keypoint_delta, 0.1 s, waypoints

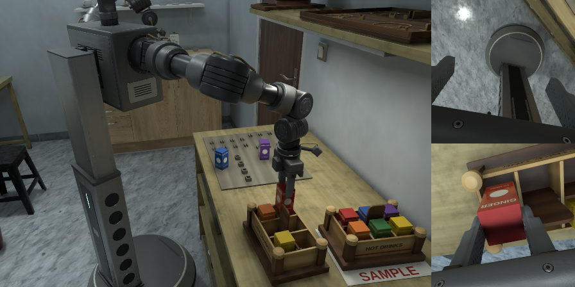R 205 589 829, 0 100 0, 25 0 -97, 42. L -310 354 1562, 0 100 0, 69 0 -72, 110. Base. Camera 770, -1 46 89, 100 2 0

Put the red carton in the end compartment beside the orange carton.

R501518501503500490498500509 L500500500498500500501500502 B500500500
